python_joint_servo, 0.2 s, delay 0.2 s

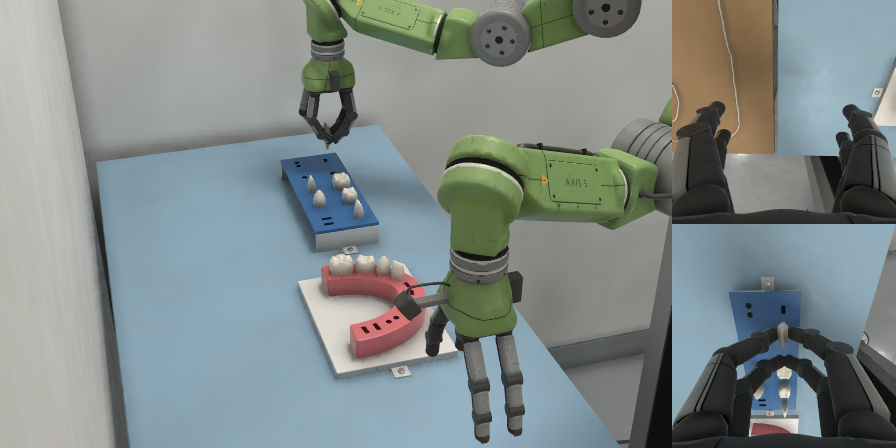R joints 26 -5 60 47 135 127 -80, 487 -396 934, 0 -1 -100, -99 -15 0, 7, tips 18 -12 147, 18 11 147, -18 6 145, -18 -5 145. L joints 30 -19 72 59 58 -146 127, 426 396 988, 0 0 -100, 14 -99 0, 126, tips 18 74 147, 18 -74 147, -18 -74 147, -18 74 147. Torso joints 806. Base. Camera 666 1193 1677, -10 -86 -51, -99 13 -2
right.servo_j([0.454, -0.090, 1.052, 0.821, 2.351, 2.218, -1.389])
right.gripper.move(0.007)
right.move_thumb(0.018, -0.012, 0.147)
right.move_index(0.018, 0.011, 0.147)
right.move_middle(-0.018, 0.006, 0.145)
right.move_ring(-0.018, -0.005, 0.145)
left.servo_j([0.524, -0.335, 1.258, 1.029, 1.021, -2.550, 2.208])
left.gripper.move(0.126)
left.move_thumb(0.018, 0.074, 0.147)
left.move_index(0.018, -0.074, 0.147)
left.move_middle(-0.018, -0.074, 0.147)
left.move_ring(-0.018, 0.074, 0.147)
torso.move(0.806)
base.move(0.000, 0.000, 0.000)

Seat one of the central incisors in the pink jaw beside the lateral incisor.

right.servo_j([0.270, -0.314, 1.201, 0.948, 2.289, 2.320, -1.311])
right.gripper.move(0.000)
right.move_thumb(0.018, 0.000, 0.142)
right.move_index(0.018, -0.006, 0.139)
right.move_middle(-0.018, -0.006, 0.139)
right.move_ring(-0.018, 0.006, 0.139)
left.servo_j([0.523, -0.320, 1.218, 1.057, 1.026, -2.556, 2.214])
torso.move(0.809)
